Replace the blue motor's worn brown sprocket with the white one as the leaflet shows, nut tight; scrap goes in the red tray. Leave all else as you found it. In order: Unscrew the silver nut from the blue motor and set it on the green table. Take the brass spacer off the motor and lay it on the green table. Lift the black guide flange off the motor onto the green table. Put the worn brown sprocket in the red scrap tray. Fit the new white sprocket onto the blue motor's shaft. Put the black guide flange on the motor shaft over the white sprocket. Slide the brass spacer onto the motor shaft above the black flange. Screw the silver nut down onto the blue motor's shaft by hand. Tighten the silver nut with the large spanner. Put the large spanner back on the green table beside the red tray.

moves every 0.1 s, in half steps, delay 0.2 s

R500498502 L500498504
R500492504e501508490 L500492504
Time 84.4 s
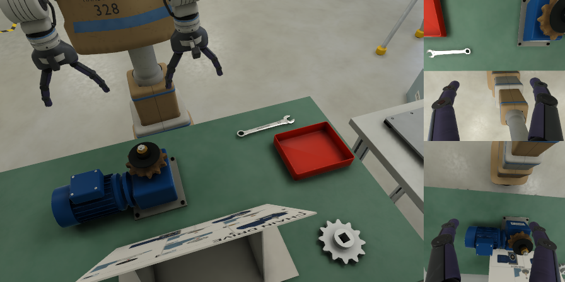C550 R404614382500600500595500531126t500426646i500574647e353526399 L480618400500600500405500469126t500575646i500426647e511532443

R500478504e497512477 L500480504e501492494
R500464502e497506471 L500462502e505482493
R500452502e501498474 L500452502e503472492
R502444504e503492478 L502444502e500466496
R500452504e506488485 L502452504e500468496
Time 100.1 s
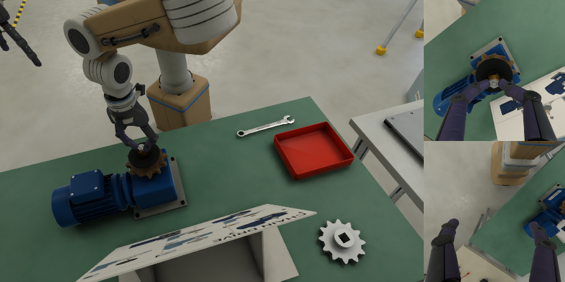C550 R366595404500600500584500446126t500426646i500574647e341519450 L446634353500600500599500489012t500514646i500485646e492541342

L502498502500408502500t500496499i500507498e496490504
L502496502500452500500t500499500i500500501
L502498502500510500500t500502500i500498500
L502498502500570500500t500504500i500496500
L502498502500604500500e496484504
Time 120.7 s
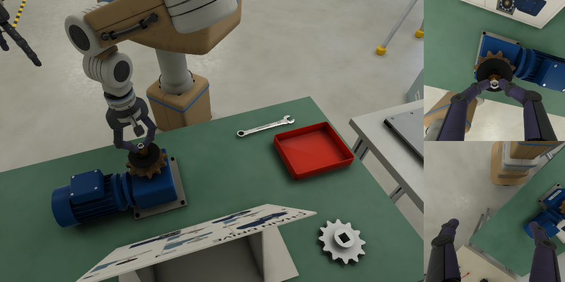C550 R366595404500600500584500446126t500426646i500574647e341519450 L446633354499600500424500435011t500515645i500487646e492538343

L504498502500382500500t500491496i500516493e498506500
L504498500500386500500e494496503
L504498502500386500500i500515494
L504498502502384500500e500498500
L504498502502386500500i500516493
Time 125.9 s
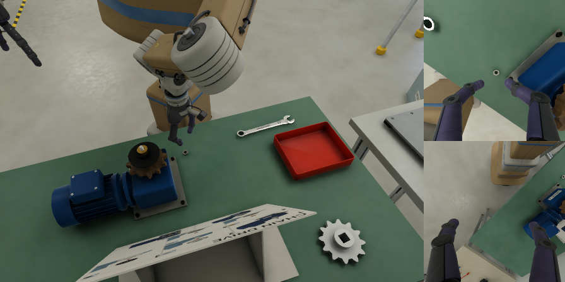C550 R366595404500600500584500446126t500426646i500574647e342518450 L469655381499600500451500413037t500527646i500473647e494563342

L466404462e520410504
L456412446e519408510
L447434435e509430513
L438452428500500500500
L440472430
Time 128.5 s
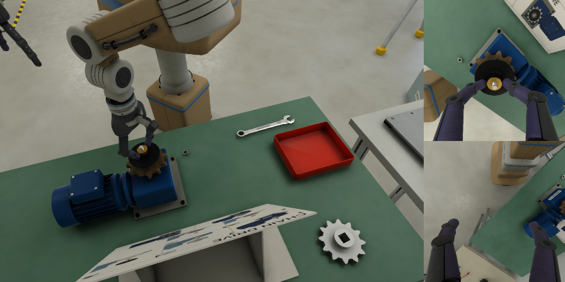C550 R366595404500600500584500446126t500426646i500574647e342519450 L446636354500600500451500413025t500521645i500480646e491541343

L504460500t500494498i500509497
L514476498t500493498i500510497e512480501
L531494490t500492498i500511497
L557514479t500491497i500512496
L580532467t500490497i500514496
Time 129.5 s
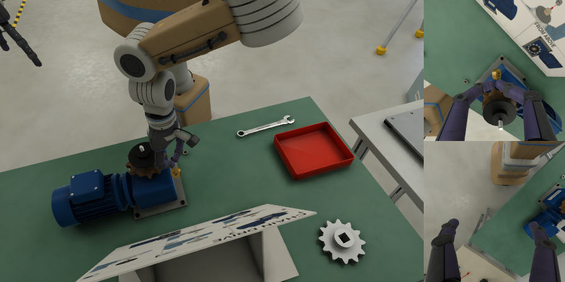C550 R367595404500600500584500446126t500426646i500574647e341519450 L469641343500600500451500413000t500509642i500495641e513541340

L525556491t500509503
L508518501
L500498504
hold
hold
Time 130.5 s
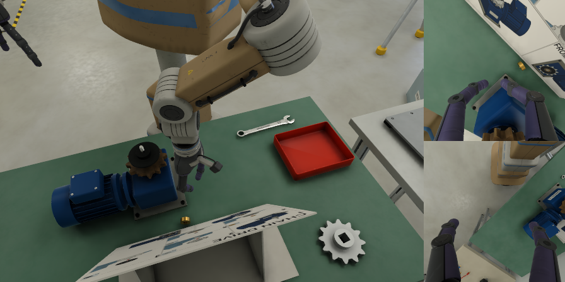C550 R367595404500600500584500446126t500426646i500574647e342519450 L478656339500600500451500413021t500519646i500481647e521553339

hold
hold
hold
hold
hold
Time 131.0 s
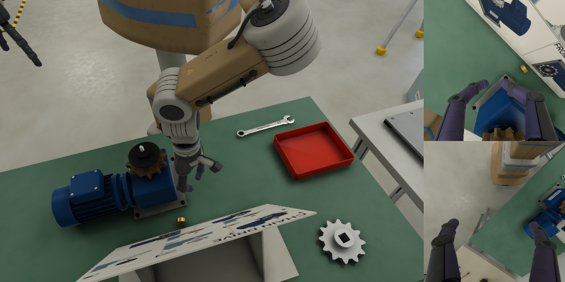C550 R367595404500600500584500446126t500426646i500574647e342519450 L478656339500600500451500413021t500519646i500481647e521553339

hold
hold
L493500491498516498500t500509500i500491500
L485506476496536496500
Re502500496 L473512459493560493500i500492500e452514496
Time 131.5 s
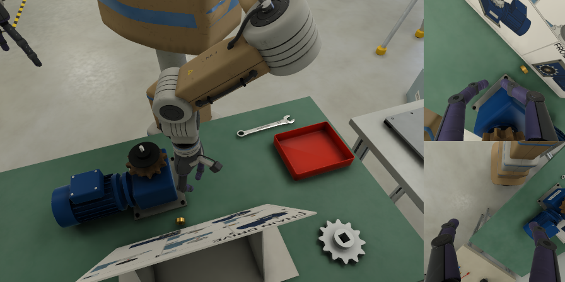C550 R367595404500600500584500446126t500426646i500574647e342519450 L478656339500600500450500414021t500519646i500481647e521553339

L464518445491580491500e440516499
L466524446489584493500e448526500
L470528450489582495500e461524503
L480526465490562499500e473518503
L488522480492540499500e488522503
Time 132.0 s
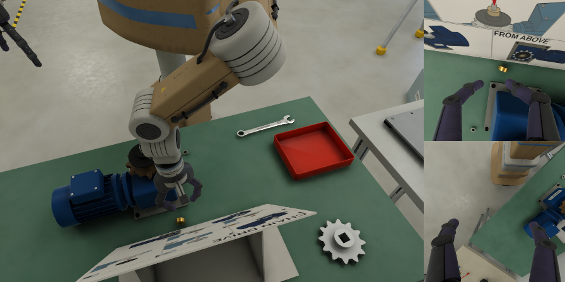C550 R366595404500600500584500446126t500426646i500574647e342519450 L470662326504600492408501462039t500528646i500472647e509557339

L497516494494522499500e498522502
L498506498496512502500e502514502
L500502500498506502500
hold
hold
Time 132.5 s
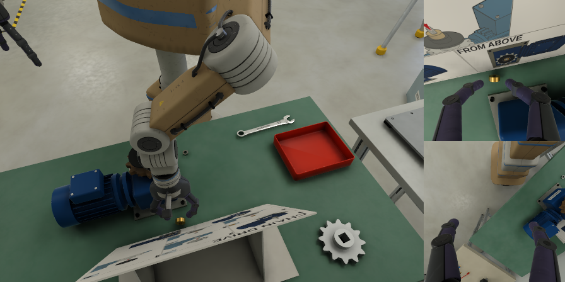C550 R367595404500600500584500446126t500426646i500574647e342518450 L467667321501599486400500490039t500528646i500472647e506561339

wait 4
L502496504
hold
hold
hold
L500512504500504500500
L500526504500506500500
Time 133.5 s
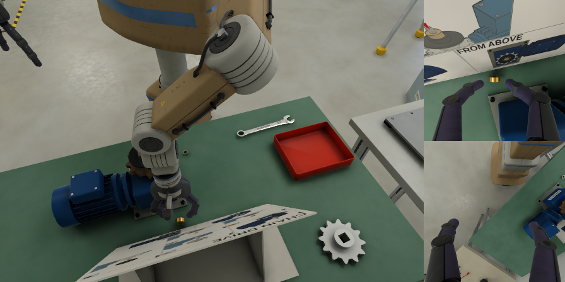C550 R367595404500600500584500446126t500426646i500574647e342518450 L467667321501599486400500491039t500528646i500472647e507562340

L502530504500506500500
L502528504
L500520504
L500510504t500495500i500506500
L500502502
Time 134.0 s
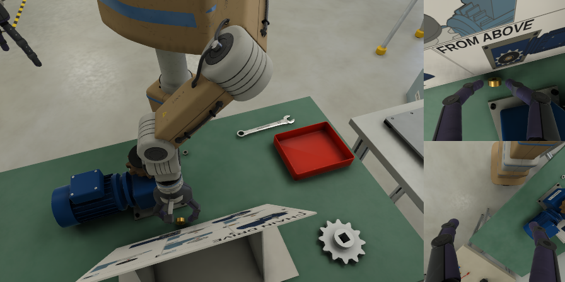C550 R367595404500600500584500446126t500426646i500574647e342518450 L467674322501599486400500494039t500528646i500472647e505566340

hold
Lt500496500i500506500
Lt500496500
Lt500497499i500506498
Lt500490497i500516494
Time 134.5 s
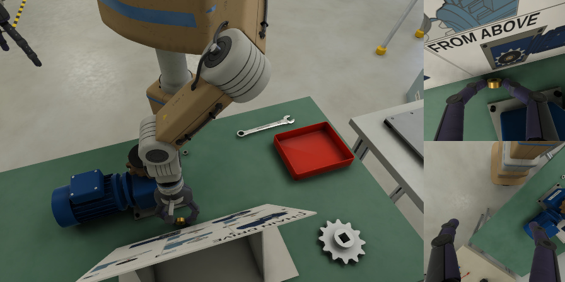C550 R367595404500600500584500446126t500426646i500574647e342518450 L467675322501599486400500494026t500522646i500479647e505567341

Lt500485494i500524489
Li500521491
L502492502
L502486504500498500500i500520492
L503478506500484500500t500487495
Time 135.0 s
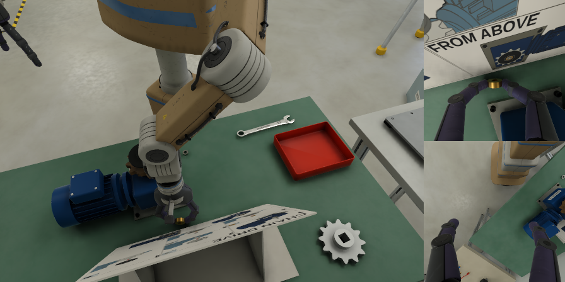C550 R367595404500600500584500446126t500426646i500574647e342518450 L467675322501599486400500494021t500520645i500482646e505567341

L505472509500470500500
L510472515506458501500
L516478518514448504500i500519492
L523484523523442511500
L527488525530436518500
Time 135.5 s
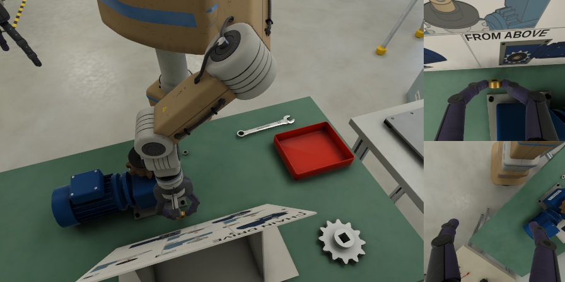C550 R367595404500600500584500446126t500426646i500574647e342518450 L469670324503599490405500469021t500520645i500482646e507565340

L531492528530434522500
L533496530527430525500
L532498532525428531500
L532500532520428535500
L529504530514432538500
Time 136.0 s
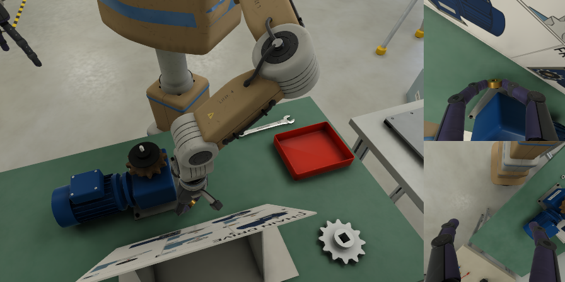C550 R367595404500600500584500446126t500426646i500574647e341518450 L477668332479597513448500415021t500520645i500482646e532568343

L525506527509436539500
L521510525505438539500
L516514520501444540500
L510516515497452542500
L507516509494462538500
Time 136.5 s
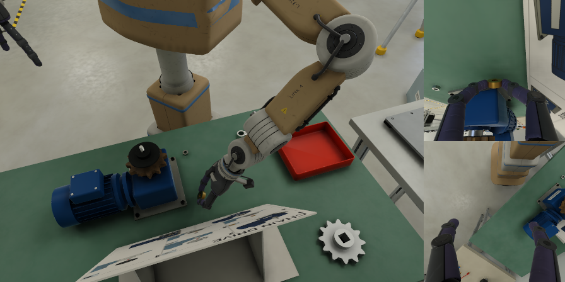C550 R367595404500600500584500446126t500426646i500574647e341518450 L482670338446584500500500400021t500520645i500482646e553571355

L505516505493478523500
L504516504
L500512504e489510493
L500508504
L502504502
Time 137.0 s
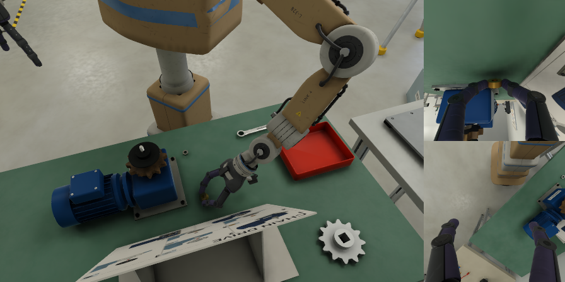C550 R367595404500600500584500446126t500426646i500574647e342518450 L483675339431571484523500403021t500520645i500482646e559577361

L505504505
hold
hold
hold
hold
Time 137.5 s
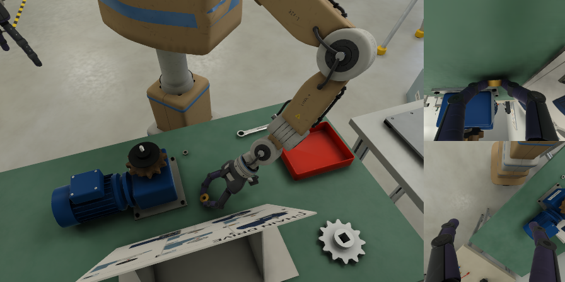C550 R367595404500600500584500446126t500426646i500574647e342519450 L484677339431571484523500403021t500520645i500482646e558577361

hold
hold
L498498504
hold
hold
hold
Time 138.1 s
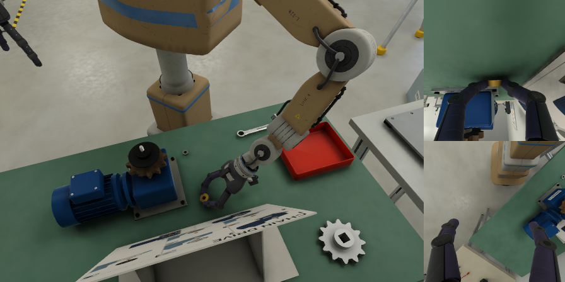C550 R367595404500600500584500446126t500426646i500574647e342519450 L484677339431571484523500403021t500520645i500482646e558578361

L500498502500498500500t500493498i500510497
Lt500499500i500501500
Lt500502500i500498500
L498492502500500496500t500501500i500499500
L498478502504500482500t500502500i500498500
L498458502508502469500t500504500i500496500
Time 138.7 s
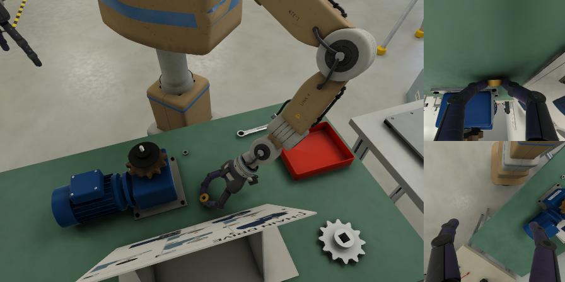C550 R367595404500600500584500446126t500426646i500574647e342519450 L484677339431571483523500403023t500521645i500481646e558578361

L495426505509510461500t500510500i500488500
L491398507509520459500t500510500
L487384507507526459500
L483380506505532456500i500496500
L475384509503534454500
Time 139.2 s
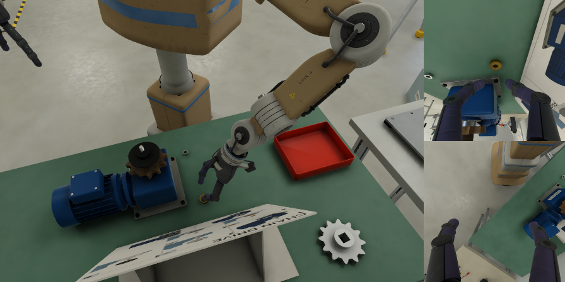C550 R367595404500600500584500446126t500426646i500574647e342519450 L483663340451587492517500401041t500530645i500472646e559566358

L460388513501536454500e376446423
Re502500498 L437400523497538455500e336416426
L420416531493540457500e309396447
L409442536495538471500e327400482
L399462540497536488500e354412507
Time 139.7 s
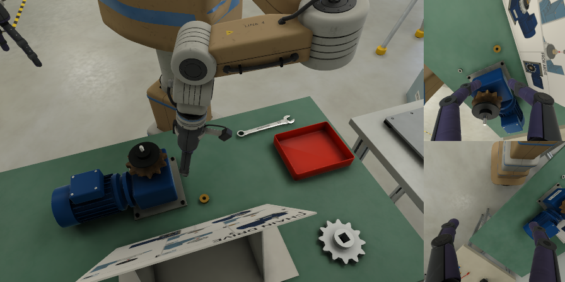C550 R367595403500600500584500446126t500426646i500574647e342518450 L472632344491600501481499402048t500533645i500468646e524546340

L405484539500532498500e381446518
L420502533500526500500e405484517
L445516522500518500500
L470524513
L489520507500504502500
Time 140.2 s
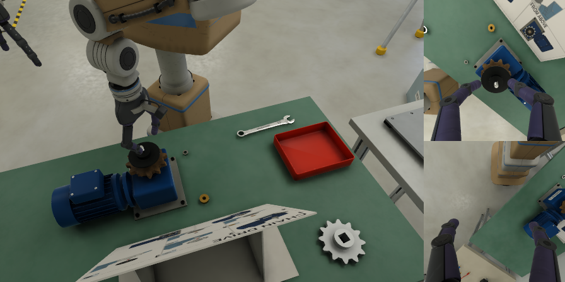C550 R366595404500600500584500446126t500426646i500574647e342518450 L450626353501600500455500411048t500533645i500468646e497534343

L498512504
L502504502500500502500
hold
hold
hold
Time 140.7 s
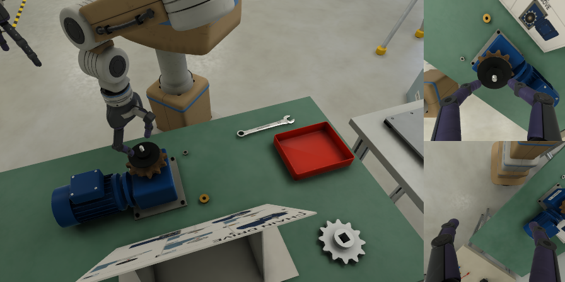C550 R367595404500600500584500446126t500426646i500574647e342518450 L445631354500600500451500413048t500533645i500468646e492537343

hold
hold
L504498502
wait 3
L504510500
L504526500
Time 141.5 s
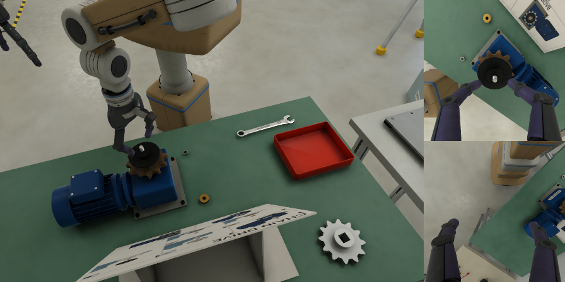C550 R366595404500600500584500446126t500426646i500574647e342518450 L445631354500600500451500413048t500533645i500468646e492537343

L502530500
L502528500500500500500
L502520502
L502512502t500495500i500505500
Lt500491500
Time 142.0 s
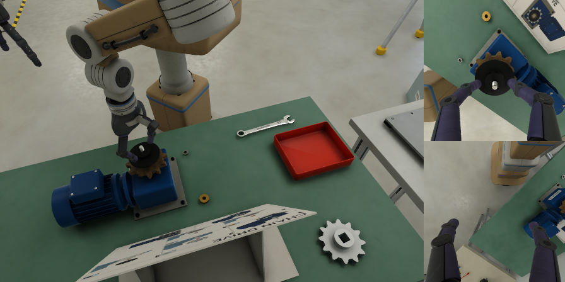C550 R366595404500600500584500446126t500426646i500574647e342518450 L446638354500600500451500413048t500533645i500468646e491542343

Lt500496501
Lt500496501i500504501
Lt500502500i500504500
Li500504500
Lt500498500i500502500
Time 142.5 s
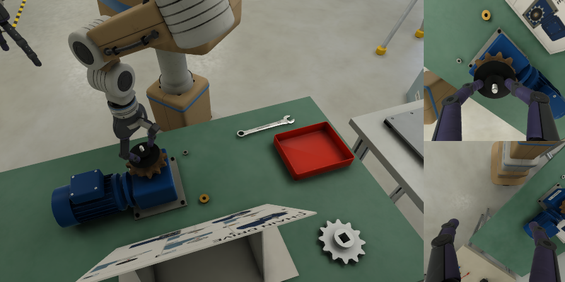C550 R366595404500600500584500446126t500426646i500574647e342518450 L446639354500600500451500413038t500527646i500472647e491543343

Lt500485496i500519494
Lt500472490i500535485
Lt500467484i500544475
L502496502t500472487i500539479
L502482504t500474489i500536483
L502466504t500480493i500529489
L502460504t500486496i500520494
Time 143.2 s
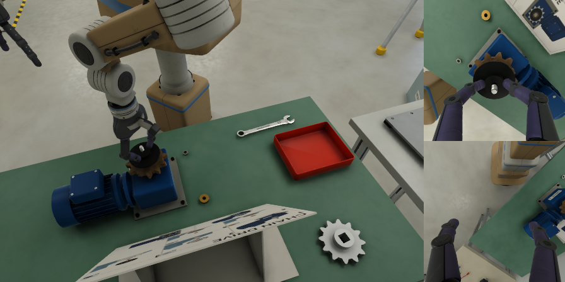C550 R366595404500600500584500446126t500426646i500574647e342518450 L446639353500600500451500413030t500523645i500476645e491542343

L500458504t500485496i500522493
L500460504t500491498i500514496
L504462502i500513496
L517476506t500491498i500512497
L537492512t500492498i500511497e529490495
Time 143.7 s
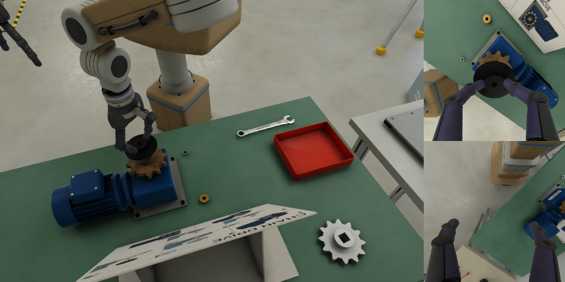C550 R367595404500600500584500446126t500426646i500574647e342518450 L446630354500600500451500413032t500524646i500476646e493537343

L568502522i500510497
L595510529
L601528530
L593550529t500491497i500513496
L574576525t500493498i500511497
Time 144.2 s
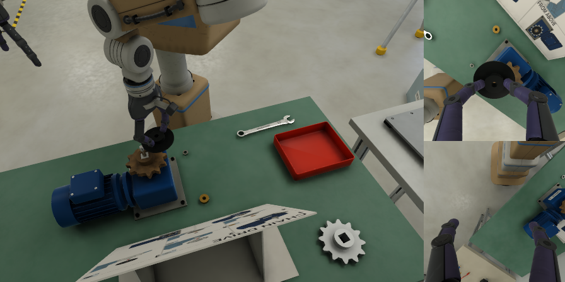C550 R366595404500600500584500446126t500426646i500574647e342518450 L460628358500600500451499413033t500525646i500475646e505535341

L552594518i500509498
L533606512t500492498i500512497e511578495
L521608509500500500500t500490497i500514496e500576500
L511602505t500489497i500517495
L506590503t500487496i500519494
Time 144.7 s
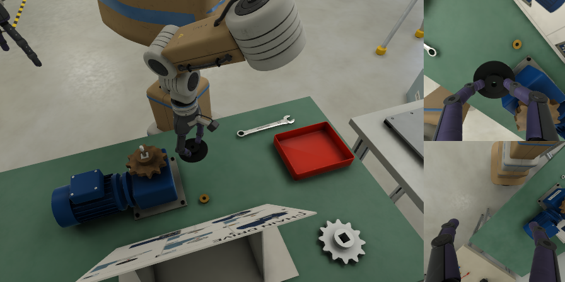C550 R367595404500600500584500446126t500426646i500574647e342518450 L477651363500600501451501413033t500524646i500475646e515552339

L502568502t500486495i500520493
L500544502e505546511
L500524502t500487496e509530507
L500512502t500490497i500516495e504516504
L498502502t500491497i500515495
